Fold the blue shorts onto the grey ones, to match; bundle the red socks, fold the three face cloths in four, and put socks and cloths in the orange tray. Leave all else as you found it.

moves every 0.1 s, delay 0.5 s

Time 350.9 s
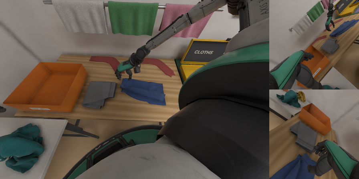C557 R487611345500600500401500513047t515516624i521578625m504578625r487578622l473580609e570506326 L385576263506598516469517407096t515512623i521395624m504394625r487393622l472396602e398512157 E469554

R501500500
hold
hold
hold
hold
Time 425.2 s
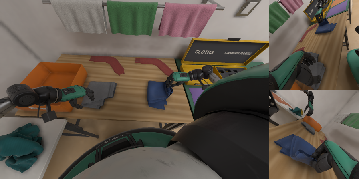C557 R563626340463593505408463512001t513531624i520547624m503548626r487547622l472549609e609575257 L441606298500600500430500428047t515484625i521422626m504422625r488421622l473419609e380554209 E478554

hold
R501502500501501503500
R501505500501501506500
R502507500501501508500
R502508500501500508500
R502508500501500508500e494506503
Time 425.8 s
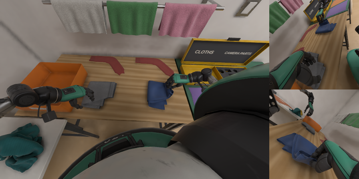C557 R564629340461592505409461512001t513531624i520547624m503548626r487547622l472549609e608576257 L441606298500600500430500428047t515484625i521422626m504422625r488421622l473419609e380554210 E478554

R501507499501501507500e495505503
hold
R500501500500500501500
hold
hold
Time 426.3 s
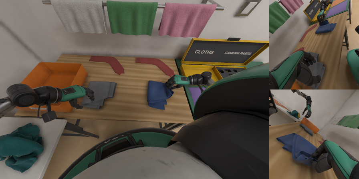C557 R564632340451587507414450512001t513531624i520547624m503548626r487547622l472549609e604580258 L441606298500600500430500428047t515484625i521422626m504422625r488421622l473419609e380554210 E478554

hold
Rt503517495m501494497r500501500
R500500500500500501500t503510497i501500500m500503499r499508501l498507501
Rt502496500i501518502m500515500r499521502l497517502
R500499500t502486501i501527502m500524500r500527501l500529500
